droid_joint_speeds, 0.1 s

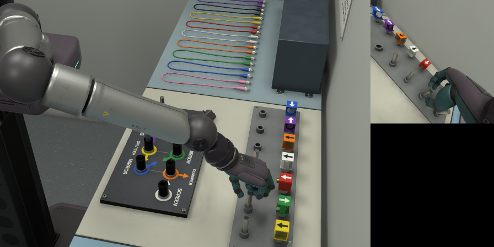R joints 57 77 60 82 -73 24 3, 664 -149 73, 5 2 -100, 96 26 5, 26, tips 15 27 125, 23 68 125, 6 68 125, -10 40 66, -22 39 59. Torso joints 786. Base. Camera 679 -925 915, -16 75 -64, 98 22 0

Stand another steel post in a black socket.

[-0.02, 0.01, -0.04, -0.02, 0.02, -0.03, -0.01, 0.82, 0.001, 0.013, 0.000, 0.000, 0.000, 0.000, 0.000, -0.012, 0.000, 0.000, 0.000, 0.000, 0.000, 0.000, 0.000, 0.001, 0.000, 0.000, 0.00]
